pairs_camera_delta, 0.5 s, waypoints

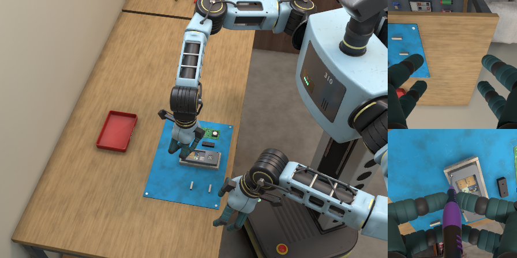R -19 60 1285, 2 61 79, 53 -68 51, 3, tips 19 -10 108, 19 9 108, -19 5 106, -19 -5 106. L 80 200 1065, -35 53 78, -18 77 -61, 65, tips 19 41 131, 19 -41 131, -19 -41 131, -19 41 131. Base. Camera 1135, 0 -62 -79

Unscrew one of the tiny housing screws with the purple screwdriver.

R: position x=-22 y=+6 z=-5 rotation rx=+0.0 ry=+46.2 rz=+59.6 grip=-3 thumb thumb_x=+0 thumb_y=+11 thumb_z=-9 index index_x=+0 index_y=-17 index_z=-16 middle middle_x=+0 middle_y=-13 middle_z=-12 ring ring_x=+0 ring_y=+14 ring_z=-12 | L: position x=+0 y=+0 z=+0 grip=+1 thumb thumb_x=+0 thumb_y=+0 thumb_z=+0 index index_x=+0 index_y=+0 index_z=+0 middle middle_x=+0 middle_y=+0 middle_z=+0 ring ring_x=+0 ring_y=+0 ring_z=+0 | base forward=+0 left=+0 turn_left=+0.0
